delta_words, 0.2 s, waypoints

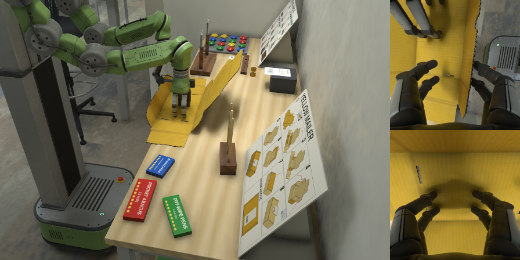R -41 715 1157, 1 100 0, 16 0 99, 66, tips 19 -41 147, 18 41 147, -18 41 147, -18 -41 147. L -96 675 1304, 15 92 -36, -97 20 10, 67, tips 18 41 147, 18 -42 147, -18 -40 147, -18 34 146. Base. Camera 1583, 1 58 82, 100 -2 0

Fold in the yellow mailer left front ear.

R left 4 down 16 near 2 tipleft 1 open 3i500503502m500500500r500499501 L left 2 down 14 away 25 tipaway 5 cw 1 tipleft 1 close 1i500500500m500500500r500506500 B500500500
